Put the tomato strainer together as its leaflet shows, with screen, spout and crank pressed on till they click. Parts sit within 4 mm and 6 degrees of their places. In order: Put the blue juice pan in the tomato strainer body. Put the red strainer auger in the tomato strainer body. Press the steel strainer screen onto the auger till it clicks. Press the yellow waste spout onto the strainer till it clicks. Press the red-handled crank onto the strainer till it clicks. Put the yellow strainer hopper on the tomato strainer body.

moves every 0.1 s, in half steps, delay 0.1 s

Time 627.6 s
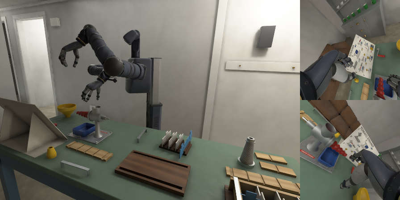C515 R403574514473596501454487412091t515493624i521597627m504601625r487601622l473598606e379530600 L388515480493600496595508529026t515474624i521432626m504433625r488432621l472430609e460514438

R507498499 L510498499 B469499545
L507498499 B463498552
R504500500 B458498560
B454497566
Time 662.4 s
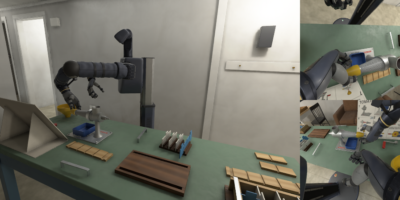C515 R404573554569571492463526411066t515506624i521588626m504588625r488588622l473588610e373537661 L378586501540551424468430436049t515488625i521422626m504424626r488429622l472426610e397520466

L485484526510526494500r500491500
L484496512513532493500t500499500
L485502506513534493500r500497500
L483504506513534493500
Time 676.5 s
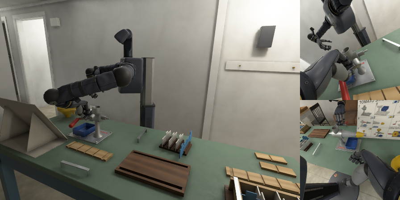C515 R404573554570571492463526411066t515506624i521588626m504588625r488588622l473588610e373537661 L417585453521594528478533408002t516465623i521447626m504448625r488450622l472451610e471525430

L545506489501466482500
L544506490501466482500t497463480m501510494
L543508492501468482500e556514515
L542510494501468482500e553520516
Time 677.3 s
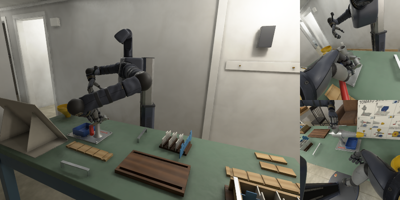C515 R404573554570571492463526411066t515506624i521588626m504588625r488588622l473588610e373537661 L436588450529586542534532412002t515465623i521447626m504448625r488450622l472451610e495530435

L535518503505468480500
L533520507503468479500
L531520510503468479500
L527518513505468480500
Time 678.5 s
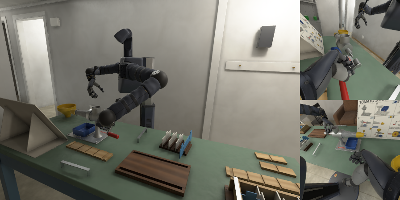C515 R404573554570571492463526411066t515506624i521588626m504588625r488588622l473588610e373537661 L450596457528571565584514448002t515465623i521447625m504448625r488449622l472451610e514529445

L500502500500500500500
hold
L499500502500498500500
L494498503501490498500
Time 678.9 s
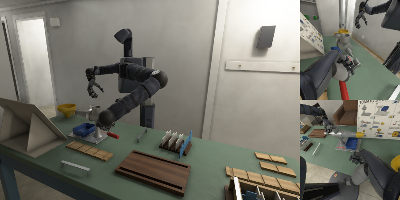C515 R404573554570571492463526411066t515506624i521588626m504588625r488588622l473588610e373537661 L450596457528571565585513448002t515465623i521447625m504448625r488449622l472451610e514529445

L487498507499484497500
L481500510499484497500
L478500511498488499500
L476500510
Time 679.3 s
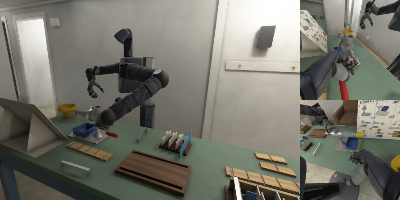C515 R404573554569571492463526411066t515506624i521588626m504588625r488588622l473588610e373536661 L447596458523570567590512457002t515465623i521447625m504448625r488449622l472451610e515529446

L475500511e492504493
L478500511499498497500t498464481i497528484r501507496e495508497
L483500509497494494500e498502499
L485500506495486488500
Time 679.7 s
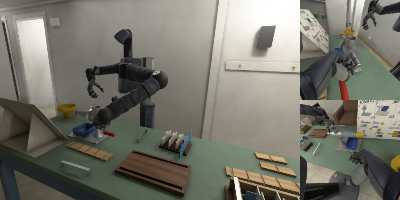C515 R404572554570571492463526411066t515506624i521588626m504588625r488588622l473588610e373537661 L441596460522571567591510459002t515465623i521448625m504448625r488449622l472451610e514530446

L487500507494480483500
L485498506493482484500t500461480i498525486
L485498506493486487500t502460480i498522488m501509496
L485498506494486490500
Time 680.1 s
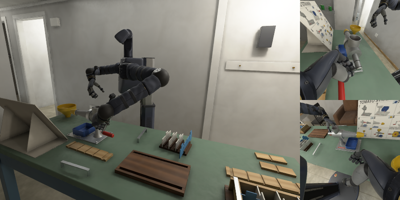C515 R404573554569572492463526411066t515506624i521588626m504588625r488588622l473588610e373537661 L440596461522571567595499469003t512468624i521452624m504449624r488447622l472451610e515527446

L488498505497490494500t504458479i498518489m501507496
L496500503501500503500
L503500499505512512500t507457479i498516491m500506497
L506500497508518518500t507456478
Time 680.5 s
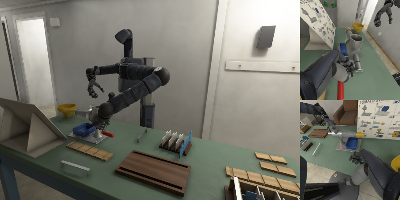C515 R404573554569572492463526411066t515506624i521588626m504588625r488588622l473588610e372537661 L440596461522572566596496473003t511469624i521453623m505450624r488447623l472451610e516525447

L507500495509520521500i498519490e491526495
L510500494506516517500
L512502495503510511500t505460479i497523487m500509495
L508502498503506504500
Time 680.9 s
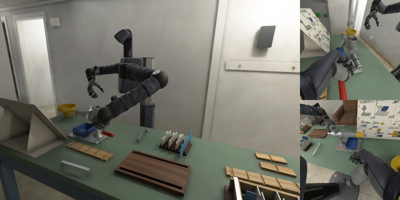C515 R404573554570571492463526411066t515506624i521588626m504588625r488588622l473588610e373537661 L441596460521571567592509462003t513466624i521449625m505448625r488448622l472451610e514529446

L505502498
hold
hold
hold
hold
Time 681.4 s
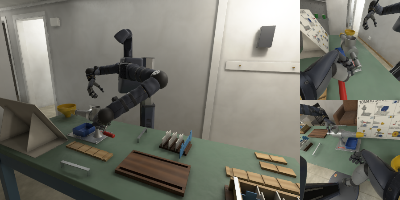C515 R404573554570571492463526411066t515506624i521588626m504588625r488588622l473588610e373537661 L442596460522570568591511459002t514467624i521450625m505449625r488448622l472451610e514529445

hold
Lt506460479
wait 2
L502500501495496493500
L504500500493492487500
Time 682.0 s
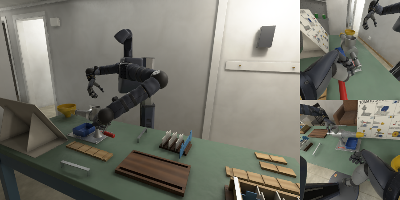C515 R404573554569571492463526411066t515506624i521588626m504588625r488588622l473588610e373537661 L442596460522570568591511459002t514467624i521450625m505449625r488449622l472451610e514529446

L514500496494494490500
L521500491
L525500489499498497500
L524500490
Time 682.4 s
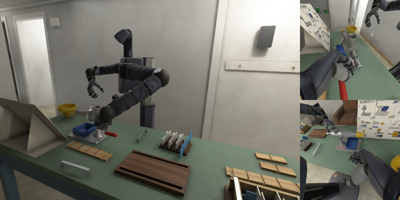C515 R404573554570571492463526411066t515506624i521588626m504588625r488588622l473588610e373537661 L445596459524571566593503463003t514467624i521449625m505449625r488449622l472451610e516527447

L516500493
L506500497500502500500
L503500499
hold
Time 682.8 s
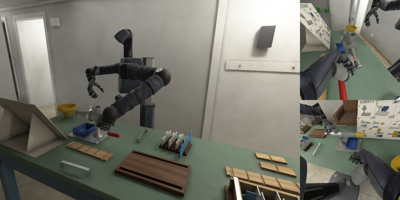C515 R404573554569571492463526411066t515506624i521588626m504588625r488588622l473588610e373537661 L449596457524571566593503463003t514467624i521449625m505449625r488449622l472451610e518526448

Lt506460478
hold
L497500501
L485498506501500503500
L474498510501502503500e491508492
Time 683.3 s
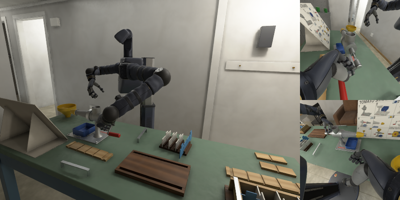C515 R404573554569571492463526411066t515506624i521588626m504588625r488588622l473588610e373537661 L449596457525571566593502463002t515467624i521449625m505449625r488449622l472451610e518526448

L471500511t506460478i497525485e487512490
L473500512e487506490
L478500511500498500500
L479500509497494496500
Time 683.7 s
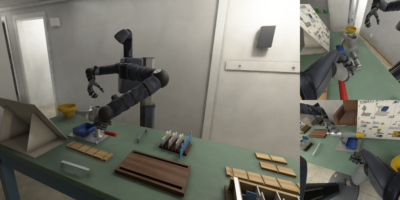C515 R404573554569571492463526411066t515506624i521588626m504588625r488588622l473588610e373537661 L443596460525571566592504462002t515466624i521449625m505449625r488449622l472451610e515528446

L482500508494486490500
L482500508493480484500
L482498508494482485500t508459478i498521488m500507496
L480498507495484488500
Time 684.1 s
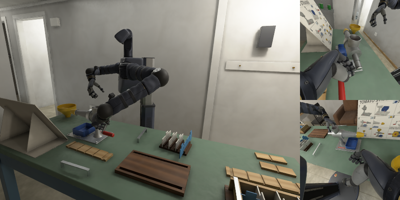C515 R404573554569572492463526411066t515506624i521588626m504588625r488588622l473588610e373537661 L440596461524571566595496470003t513469624i521452624m505449625r488448622l472451610e515526446

L480498507494486490500t511456478i498517491
L483496506495488493500m500505497
L491496504501500503500t509454477i499516491m500508495r501507497
L500498500505512512500e501516498
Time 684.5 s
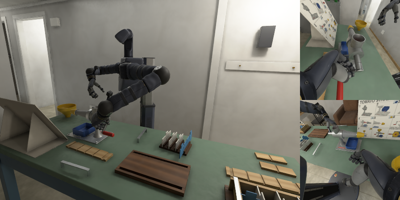C515 R405573554569572492463526411066t515506624i521588626m504588625r488588622l473588610e372537661 L439596461524572565597488478003t511472624i520456623m505451624r488448622l472451610e516523446

L504498497508518518500
L507498495509520521500i499518489
L510500494507516516500t509457477i499520488
L512500495504510509500t507458478i498523487m502510494
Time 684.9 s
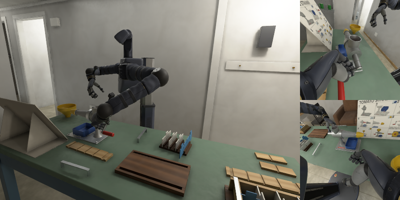C515 R404573554569571492463526411066t515506624i521588626m504588625r488588622l473588610e373537661 L440595461524571566595498468003t512469624i520452624m503450624r488448622l472451610e515527446

L509502496t506460479i498525486
L506502497
Li497527484m501511493
hold
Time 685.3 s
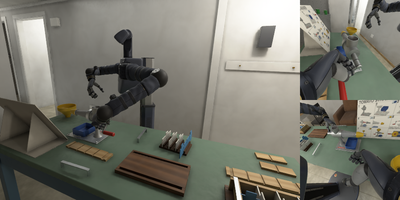C515 R403573554570571492463526411066t515506624i521588626m504588625r488588622l473588610e373537661 L441595460523571566593505462002t514467624i521449625m505449624r488449622l472451610e514527445

hold
R491520500503504511500t500506500i500496500m500495500r500495500l499498500 L505502498t501479492i498514493m500506497r500503499
R477542501503508523500l499498500 L503502499t499500500i499500500m499500500r500501500
R460550505504510530500m500495500r500495500l499499499e503492506 L503502499t500501500i501498500m500499500r500498500l500498500
R444550510505512532500i500496500m500497500r500497500l499502499 L502498497t501502500i504497500m500497500r500497500l500497500e498500499
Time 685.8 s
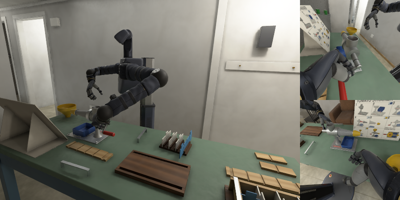C515 R400579555561578490457523413058t515511624i521584626m504583625r488583622l473583611e373537661 L441595461523571566593505462005t513468624i518448625m504448625r488448622l472451610e514527445

R429542515505512537500t500507500l499501498 L498480487t501503500i502497500m500497500r500496500l499495500e503504504
R420534520505510537500t500501501i500498500l499505498 L496458475t501507500i501489500m500491500r500490499l500490500e500500500
R417524522505508537500t500507500i500497500m500497500l500500498 L495452456500504500500t500505500i500487499m500488500l500486500e489492491
R414518523505508537500t500497500i500499500m500499500l500500499 L497456439501506498500t500501500i500491500m500491500r500491499l500489500e482504488
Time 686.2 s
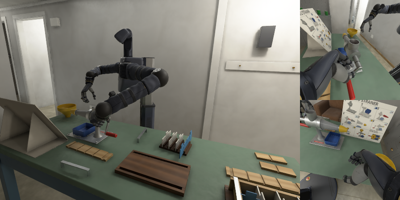C515 R383588558538592490445513417051t515515625i521581626m504581626r488581622l472585609e374535664 L441590456524571566592504462016t515473624i521441625m504441625r488441622l472444609e515527446

R409508523504508539500 L506466423r500495500l500493500
R411510524504506539500i500501500m500501500 L520482419l500496500
R415508526502506538500 L521488434500498500500
R418506528502506538500 L513488452498496499500
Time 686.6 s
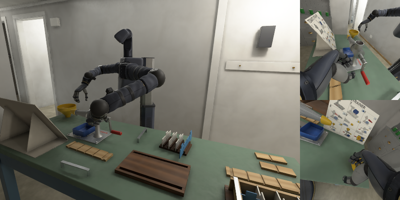C515 R362590563510599491439499421052t515513624i521580626m504580626r488581622l473584609e376535667 L443583440525571566592504461023t514472624i521434625m504435625r488434621l472434609e510527443

R434506523501504531500 L506492476
R452506517502502522500 L501498494500500500500
R472504509501500514500
R489502503 L500502500
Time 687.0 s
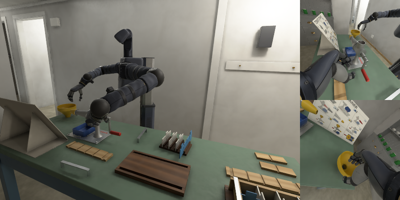C515 R349591567491599492438488422053t515513624i521581626m504581626r488581622l473584609e378536670 L444582436524571566592504462023t514472624i521434625m504435625r488434621l472433609e509526442

R497502501
hold
hold
R499520502t500505500i500495500m500495500r500495500l500494500
R498538503
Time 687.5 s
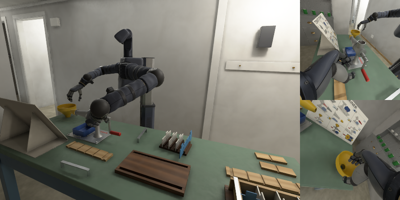C515 R348592568488599492439486422053t515513624i521581626m504581626r488581622l473584609e379536670 L444582436524571566592504462023t514472624i521434625m504435625r488434621l472433609e509526442

R498548503t500505500i500495500m500495500r500495500l500494500
R499546502499500502500t500504500i500494500m500495500r500495500l500495500
R500542500t500504500i500494500m500495500r500495500l500494500
R500536500t500504500i500494500m500494500r500495500l500495500
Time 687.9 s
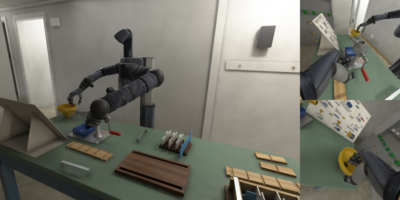C515 R347601568488599492439486422042t515518624i521575626m504575626r488576622l473577609e379541670 L444582436524571566592504462023t514472624i521434625m504435625r488434621l472433609e509526442

R500522500t500504500i500494500m500494500r500495500l500495500
Rt500504500i500494500m500494500r500495500l500495500
Rt500504500i500494500m500494500r500495500l500495500
R502500501t500504500i500493500m500494500r500495500l500495500
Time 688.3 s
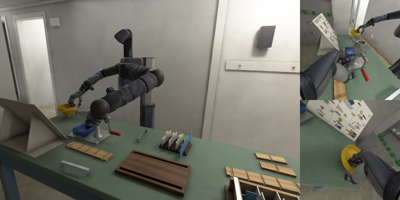C515 R347606568487599492439486422030t515522624i521567626m504567626r488569622l473570609e380544670 L444582436524571566592504462023t514472624i521434625m504435625r488434621l472433609e509526442

Rt499505500i500493500m500494500r500495500l500495500
Rt499505500i500493500m500494500r500495500l500495500
Rt500505500i500493500m500494500r500495500l500495500
Rt500505500i500493500m500494500r500495500l500495500
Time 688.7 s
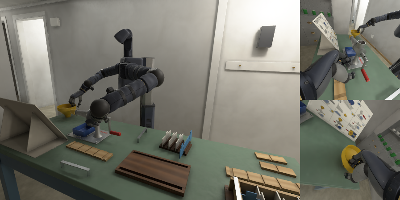C515 R347606568487599492439486422017t515528624i521559626m504560626r488563622l473564609e380544670 L444582436524571566592504462023t514472624i521434625m504435625r488434621l472433609e509526442

Rt500505500i500493499m500494499r500495500l500495500
Rt500505500m500494500r500495500l500495500
Rt500505500r500495500l500495500
Rt500503500i500499500r500495500l500495500
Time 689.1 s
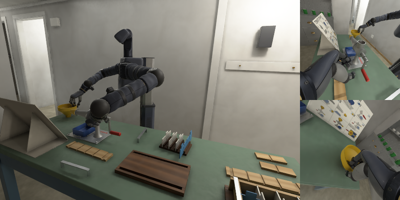C515 R347606568487599492439486422004t515533625i521551626m504553625r488557622l472558609e380544670 L444582436524571566592504462023t514472624i521434625m504435625r488434621l472433609e509526442

Rt501515495i500492497m501497498r500491500l500493500
Rt503527488i499484493m501494496
Rt505537480i498478488m501492494l501495499
Ri498477487
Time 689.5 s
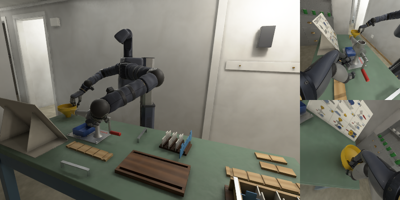C515 R347606568487599492439486422000t516537624i521551626m504549624r488549622l472551610e380544670 L444582436524571566592504462023t514472624i521434625m504435625r488434621l472433609e509526442

Rt504535481i499474487m500492496r501494497
hold
R501496498
R506474494500496500500
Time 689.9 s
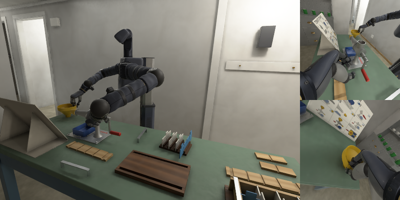C515 R347606568487599492439486422000t517539623i521551626m503547623r487546622l473549609e380544670 L444582436524571566592504462023t514472624i521434625m504435625r488434621l472433609e509526442

R516448484497490501500
R535436462495482502500
R556440442495478502500t503538478i497473485
R566442431495476502500t502538478e470476460
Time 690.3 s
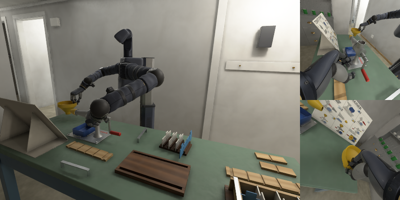C515 R351597564488599489445484418000t517538624i521551626m503547623r487546621l473549609e378540669 L444582436524571566592504462023t514472624i521434625m504435625r488434621l472433609e509526442

R567444430496474503500
R567444430496474503500l499500500
R568444432496476500500
R569444433497476501500
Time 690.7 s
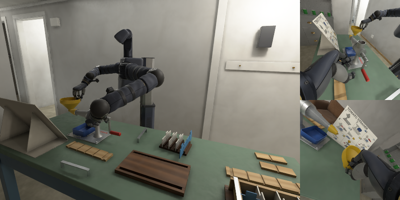C515 R364586551489598485459481411000t517538624i521550626m503547623r487546621l473549609e371535659 L444582436524571566592504462023t514472624i521434625m504435625r488434621l472433609e509526442

R569446433497476501500
R569446433497474501500
R569446433497474501500
R571446434497474501500
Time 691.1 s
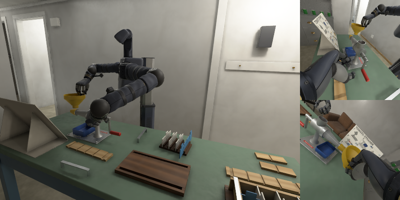C515 R381572534492598481479479404000t517538624i521550626m503547623r487546621l472549609e365529644 L444582436524571566592504462023t514472624i521434625m504435625r488434621l472433609e509526442

R571448434499474502500
R571448434499474502500t501538478l500499500
R572450433499472502500
R573454431499470502500
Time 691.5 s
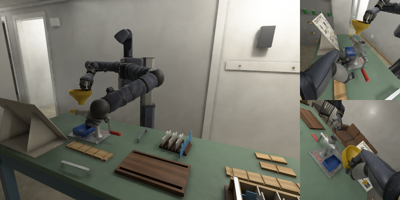C515 R396561519495598479498479402000t517538624i521550626m503547623r487546622l472549609e362521625 L444582436524571566592504462023t514472624i521434625m504435625r488434621l472433609e509526442

R574458429499470502500
R575466427499470502500
R573478426502470501500e526464409
R557494436502472501500t500538478i497473484l500498499e530450425
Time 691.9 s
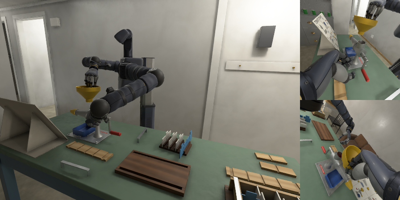C515 R413552504498598479521479404000t517538624i521550626m503547623r487546622l472549609e365514605 L444582436524571566592504462023t514472624i521434625m504435625r488434621l472433609e509526442

R539506451501478503500e528454447
R520508472499488502500e517476470
R506504490e506494490
hold
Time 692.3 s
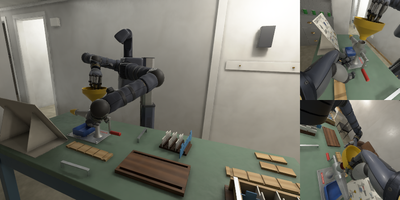C515 R423552492500598480537482409000t517538624i521550625m503547623r487546621l472548609e371505592 L444582435524571566592504462023t514472624i521434625m504435625r488434621l472433609e509526442

R499500502498500499500
hold
Rt499538478i497472484l501499500
R500504500500500500500
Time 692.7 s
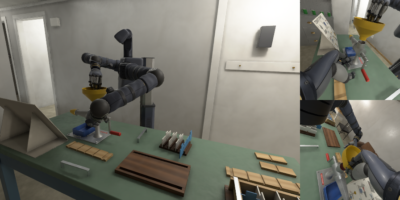C515 R423552492501598480537481409000t517538624i521550625m503547623r487546621l472548609e371505592 L444582436524571566592504462023t514472624i521434625m504435625r488434621l472433609e509526442

R500514500504500500500
R504524497509500500500
R504530497
R501530498502500501500
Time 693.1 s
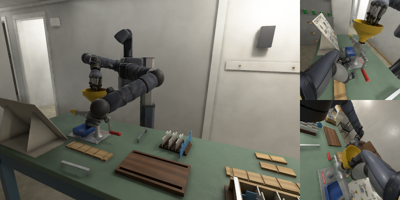C515 R423554492501598482537483409000t516538624i521551626m503547623r487546621l473549609e371506590 L444582436524571566592504462023t514472624i521434625m504435625r488434621l472433609e509526442

R500528500
R499524502500500500500t498537478
R499516502
hold
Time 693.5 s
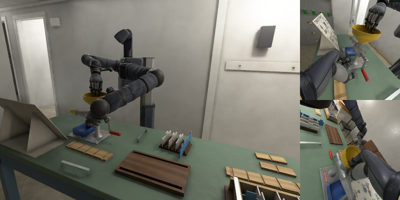C515 R423560492500599484537485408000t516538624i521551626m503547623r487546621l473549609e371509589 L444582436524571566592504462023t514472624i521434625m504435625r488434621l472433609e509526442

hold
hold
Rt497520491i499485493m501496498r501498499l500499500 Lt501509501i500491500m500491501r500491500l500490500
R502500501t500501500i500499500m500499500r500500501l500501500 Lt501517501i500483500m500482501r500487501l499482500
Rt500499500i501502500m500502500r500502500l500502500 Lt500522500i500478500m500482501r500481501l499478499
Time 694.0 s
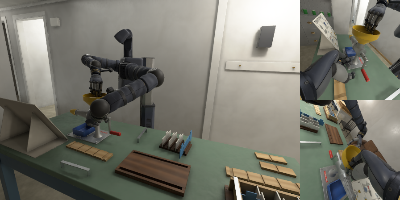C515 R423561492500599484537485408000t516538623i520551625m503547623r488546621l472549609e371509589 L444582436524571566592504462025t515473624i521433626m504433625r488433622l472431610e509526442

R500496500t501498500i503503500m500503500r500503500l500503500 Lm500484500r500485500l501485499
R500470500t500497499i501504499m500504499r500503499l500504500 Lm500491499r500488499
R503440499502500501500t500494499i500512500m499512500r500511500l499511501 Lr500494499
R513418498505504503500t499485500i501520498m500520501r500521501l500520500e523428497
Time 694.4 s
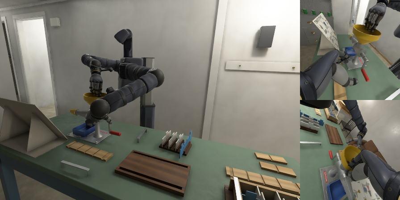C515 R423559492500599484537485408002t516534624i520552626m503550623r488549622l472552609e371508589 L444582435524571566592504462067t514494624i521412626m504412626r488413622l472409609e509526442

R526408499507506504500t499478501i500521500m500522502r500523501l500526500e543392492
R540406502505506503500t499474501i500526500m501528502r500530500l499524500e557376500
R549412507500502500500i500520501m501522501r500522500l501519499e555396508
R543428513497496498500t500490500m501515500r500516499l501511499e539428517
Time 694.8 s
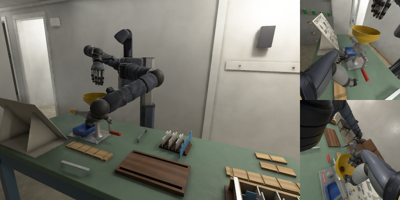C515 R428540492498599488534490407046t515514624i521576626m503574625r488574623l472578610e379487589 L444582436524571566592504462069t514496624i521411626m504411625r488410621l473410609e509526442

R530448517493492496500e518460521
R514474512
R504492505
hold
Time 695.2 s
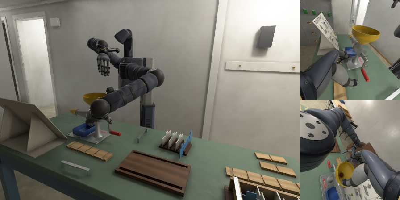C515 R435528494499599484537486408070t515504624i521589626m503589625r487589622l473589609e385477592 L444582436524571566592504462069t514496624i521411626m504411625r488410621l473410609e509526442

hold
hold
hold
hold
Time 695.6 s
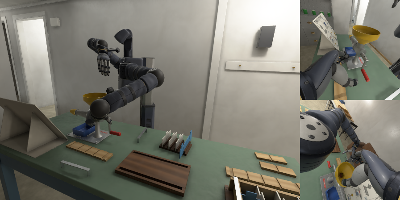C515 R435528494500599485537486408070t515504624i521589626m503589625r487590622l473589609e385477592 L444582435524571566592504462069t514496624i521411626m504411625r488410621l473410609e509526442

L499500502
R500502500
L500500500
hold
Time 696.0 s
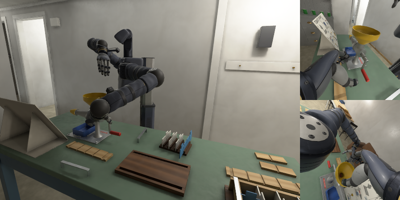C515 R435528494500599485537486408070t515504624i521589626m503589625r487590622l473589609e385477592 L444582436524571566592504462069t514496624i521411626m504411625r488410621l473410609e509526442

hold
hold
hold
hold
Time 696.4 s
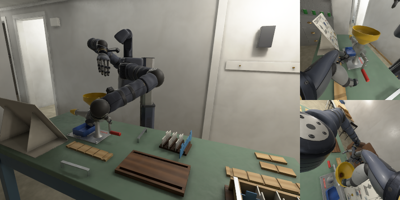C515 R435528494500599485537486408070t515504624i521589626m503589625r487590622l473589609e385477592 L444582436524571566592504462069t514496624i521411626m504411625r488410621l473410609e509526442

done
